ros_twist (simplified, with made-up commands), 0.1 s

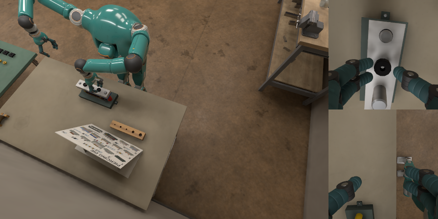R 290 -373 1069, 0 0 -100, -100 0 0, 62, tips 0 -40 145, 12 39 147, -12 39 147. L 412 59 1011, 2 0 -100, 100 5 2, 28, tips 0 23 145, 12 -22 147, -12 -22 147. Base. Camera 780 714 1983, -36 -17 -92, -37 93 -2

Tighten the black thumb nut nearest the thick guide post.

right_twist: {linear: {x: 0.000, y: 0.000, z: 0.000}, angular: {x: 0.00, y: 0.00, z: 0.00}}
right_gripper: {position: 0.063}
right_thumb: {thumb_x: 0.000, thumb_y: 0.000, thumb_z: 0.000}
right_index: {index_x: 0.000, index_y: 0.000, index_z: 0.000}
right_middle: {middle_x: 0.000, middle_y: 0.000, middle_z: 0.000}
left_twist: {linear: {x: 0.001, y: 0.002, z: -0.028}, angular: {x: 0.01, y: 0.00, z: 2.22}}
left_gripper: {position: 0.028}
left_thumb: {thumb_x: 0.000, thumb_y: 0.000, thumb_z: 0.000}
left_index: {index_x: 0.000, index_y: 0.000, index_z: 0.000}
left_middle: {middle_x: 0.000, middle_y: 0.000, middle_z: 0.000}
cmd_vel: {linear: {x: 0.000, y: 0.000}, angular: {z: 0.00}}
